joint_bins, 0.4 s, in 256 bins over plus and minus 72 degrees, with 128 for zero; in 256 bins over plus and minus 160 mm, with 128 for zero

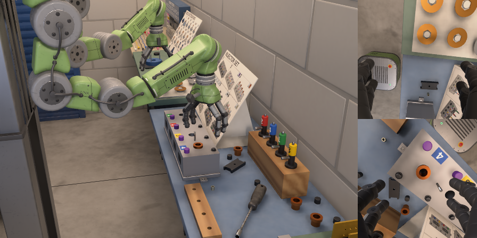R joints -13 -13 72 57 113 156 -7, 484 -101 154, 0 0 -100, -68 74 0, 97, tips 18 -57 146, 18 57 146, -18 57 147, -18 -56 147. L joints 40 -8 82 42 112 157 -103, 414 483 199, 0 0 -100, 100 9 0, 126, tips 18 74 147, 18 -74 147, -18 -74 147, -18 74 147. Torso joints 739. Base. Camera 199 -1192 682, 16 90 -41, 98 -19 -2

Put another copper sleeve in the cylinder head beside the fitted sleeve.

128 154 97 130 136 119 158 195 128 128 128 128 128 128 128 128 128 128 128 128 128 127 129 128 128 128 128 255 128 128 128 128 128 128 128 128 128 128 128 128 128 128 128 128
